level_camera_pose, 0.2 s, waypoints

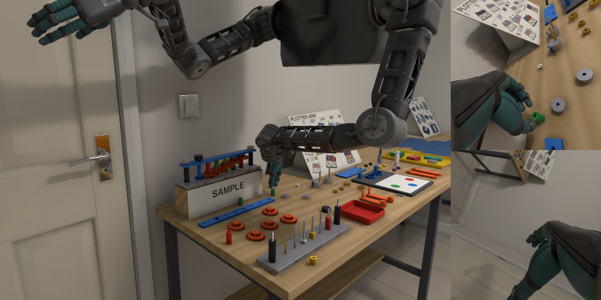R -322 -84 663, -87 44 22, -16 15 -97, 96, tips 15 -12 123, 21 106 124, 4 106 125, -13 107 122. L 170 400 1123, -13 99 6, -40 0 -92, 23, tips 15 -28 125, 24 -66 125, 6 -66 125, -10 -40 66. Base. Camera 451, 0 23 97, 100 2 0
R419479416413544522484515403096t500500500i500500500m500500500r500500500 L543600531487599506460500408023t500500500i500500500m500500500r500500500 B500500500

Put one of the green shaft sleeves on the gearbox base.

R420479416
